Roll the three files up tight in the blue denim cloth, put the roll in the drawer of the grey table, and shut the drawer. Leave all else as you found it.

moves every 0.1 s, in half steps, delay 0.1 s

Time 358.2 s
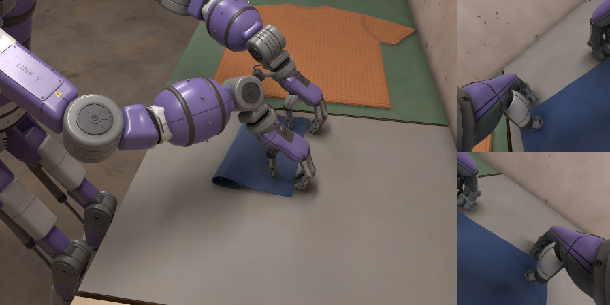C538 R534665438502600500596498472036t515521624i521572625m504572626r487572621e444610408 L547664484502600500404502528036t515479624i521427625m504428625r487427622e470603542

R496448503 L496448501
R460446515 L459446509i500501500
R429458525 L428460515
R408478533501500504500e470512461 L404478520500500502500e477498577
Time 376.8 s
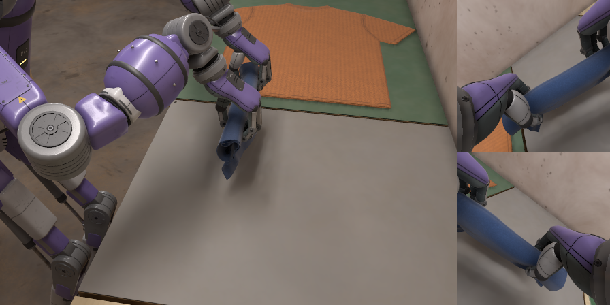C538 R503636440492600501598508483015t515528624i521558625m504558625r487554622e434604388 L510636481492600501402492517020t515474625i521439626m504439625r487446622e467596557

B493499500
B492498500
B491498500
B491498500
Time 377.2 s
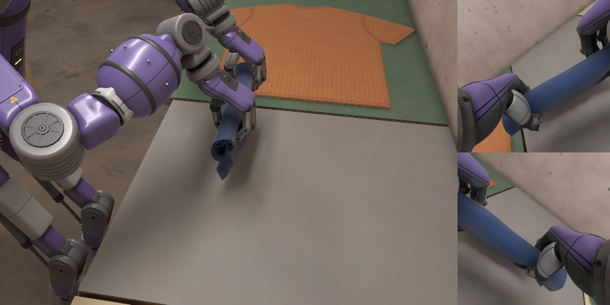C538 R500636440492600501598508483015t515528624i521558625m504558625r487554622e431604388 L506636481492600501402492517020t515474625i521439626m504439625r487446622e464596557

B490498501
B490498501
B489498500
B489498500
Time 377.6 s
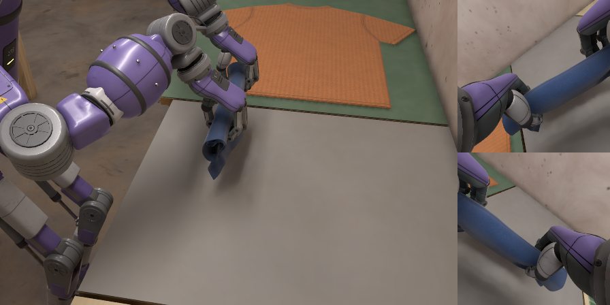C538 R495636440492600501598508483015t515528624i521558625m504558625r487554622e426604388 L502636481492600501402492516020t515474625i521439626m504439625r487446622e460596557

B490498500
B491498500
B491498500
B492499500
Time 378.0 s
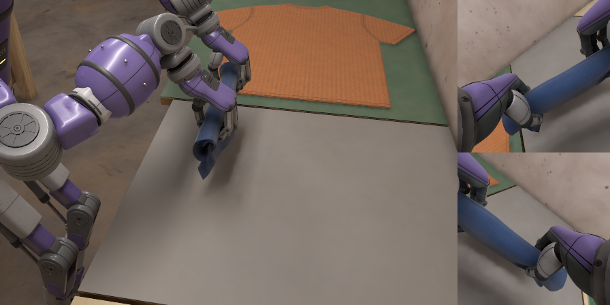C538 R491636440492600501598508483015t515528624i521558625m504558625r487554622e422604387 L498636481492600501402492516020t515474625i521439626m504439625r487446622e455596557

B493499500
B495499500
B496499501
B497499500
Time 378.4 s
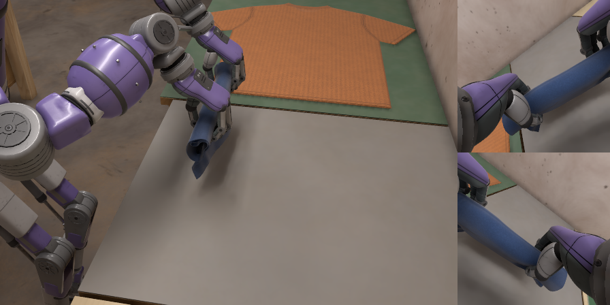C538 R489636440492600501598508484015t515528624i521558625m504558625r487554622e420604388 L495636481492600501402492516020t515474625i521439626m504439625r487446622e453596557

hold
hold
B499500501
B497500501
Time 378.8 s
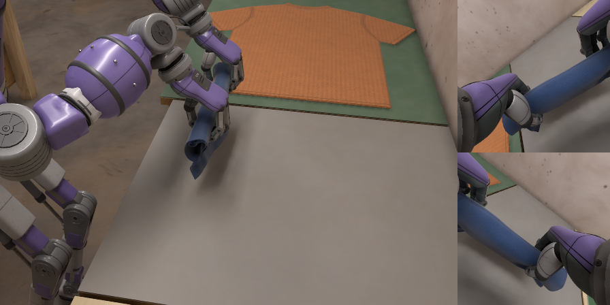C538 R488636440492600501598508484015t515528624i521558625m504558625r487554622e419604387 L495636481492600501402492516020t515474625i521439626m504439625r487446622e452596557

B495499500
B493499500
B492498500
B491498500
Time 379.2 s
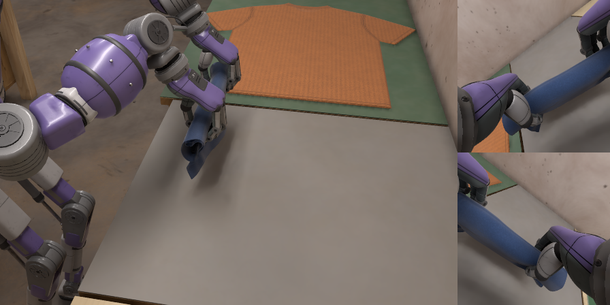C538 R485636440492600501598508484015t515528624i521558625m504558625r487554622e417604388 L492636481492600501402492516020t515474625i521439626m504439625r487446622e450596557

B491498500
B490498500
B490498500
B490498500
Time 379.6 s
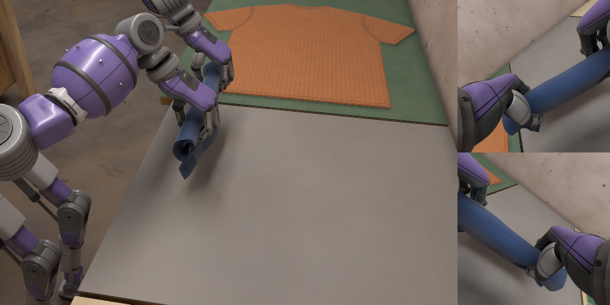C538 R481636440492600501598508484015t515528624i521558625m504558625r487554622e413604387 L488636481492600501402492516020t515474625i521439626m504439625r487446622e445596557

B490498500
B490498501
B490498501
B491499500
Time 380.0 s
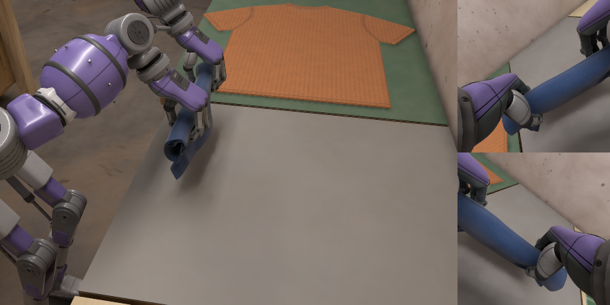C538 R477636440492600501598508484015t515528624i521558625m504558625r487554622e408604387 L484636481492600501402492516020t515474625i521439626m504439625r487446622e441596557

B492499500
B494499500
B495499500
B496499500
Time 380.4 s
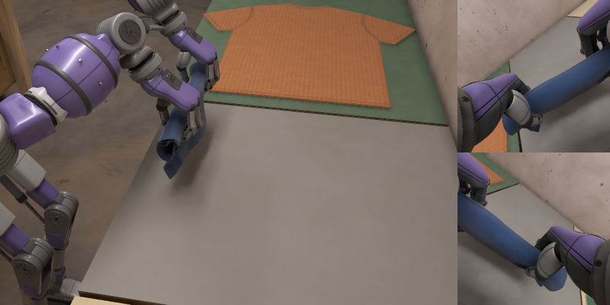C538 R474636440492600501598508484015t515528624i521558625m504558625r487554622e406604387 L481636481492600501402492516020t515474625i521439626m504439625r487446622e438596557

hold
hold
B499500500
B498499500
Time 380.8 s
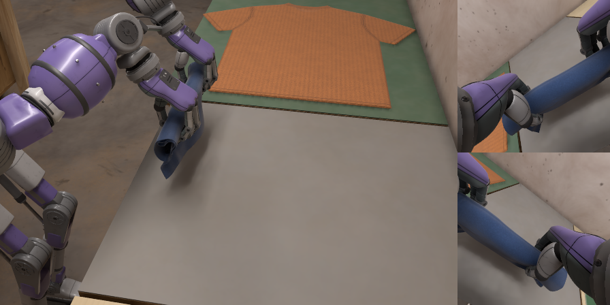C538 R474636440492600501598508484015t515528624i521558625m504558625r487554622e405604387 L480636481492600501402492516020t515474625i521439626m504439625r487446622e437596557

B496499500
B494499500
B493499500
B492498500
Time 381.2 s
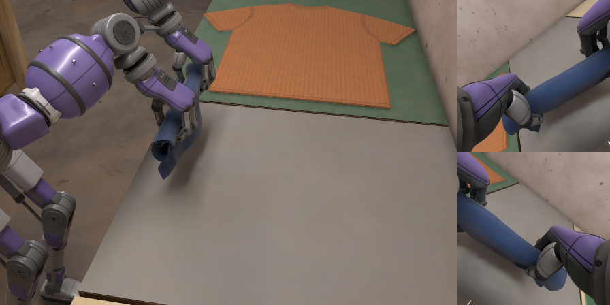C538 R471636440492600501598508484015t515528624i521558625m504558625r487554622e403604387 L478636481492600501402492516020t515474625i521439626m504439625r487446622e435596557

B491498500
B490498500
B490498500
B490498501
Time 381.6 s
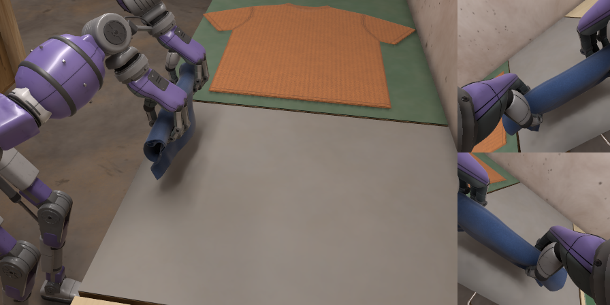C538 R467636440492600501598508484015t515528624i521558625m504558625r487554622e399604387 L474636481492600501402492516020t515474625i521439626m504439625r487446622e431596557

B490498501
B490498500
B490498500
B491498500
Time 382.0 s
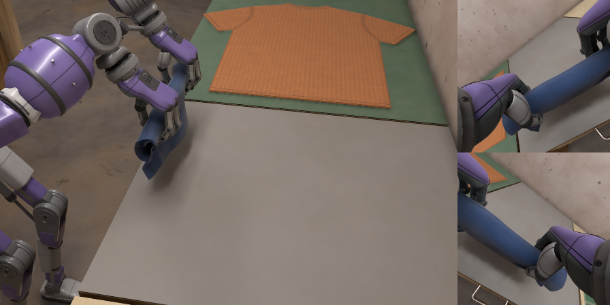C538 R463636440492600501598508484015t515528624i521558625m504558625r487554622e394604387 L469636481492600501402492516020t515474625i521439626m504439625r487446622e427596557

B492499500
B493499500
B494499500
B496499500
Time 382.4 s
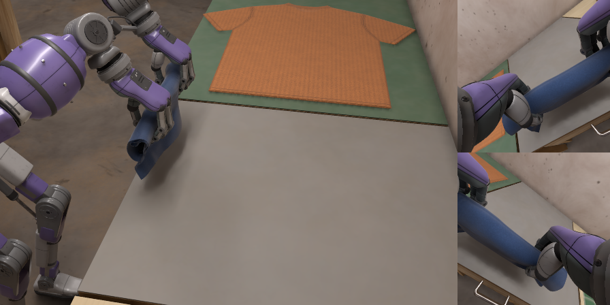C538 R460636440492600501598508484015t515528624i521558625m504558625r487554622e391604387 L466636481492600501402492516020t515474625i521439626m504439625r487446622e424596557

B497499500
hold
B499500500
B497500500
